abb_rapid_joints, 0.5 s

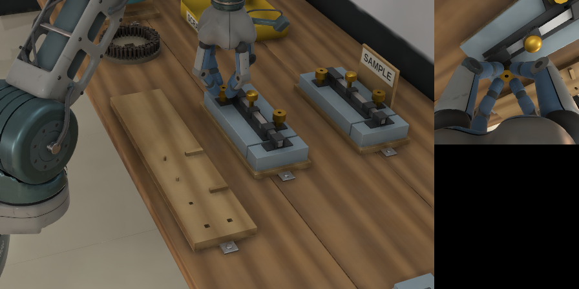R joints 6 -51 39 70 0 71 -160, 559 321 60, 0 0 -100, -90 -44 0, 21, tips 0 -20 158, 20 0 158, 0 20 157, -20 0 158. Torso joints 508. Base. Camera 335 -836 730, 15 81 -57, 99 -16 3
MoveAbsJ [5.8,-51.1,39.1,70.2,-0.2,70.9,-160.5], vmax, fine, tool0;
g_MoveTo 20.6;
Set_thumb [0.0,-19.7,157.9];
Set_index [20.1,0.0,157.8];
Set_middle [0.0,19.9,157.3];
Set_ring [-19.9,0.0,157.8];
Set_torso [507.9];
Set_base [0.0,0.0,0.0];

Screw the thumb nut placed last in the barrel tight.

MoveAbsJ [1.7,-45.9,36.6,74.5,-0.4,68.9,-104.6], vmax, fine, tool0;
g_MoveTo 2.6;
Set_thumb [0.0,-10.9,153.2];
Set_index [5.9,0.0,150.9];
Set_middle [0.0,6.2,151.1];
Set_ring [-6.3,0.0,151.2];
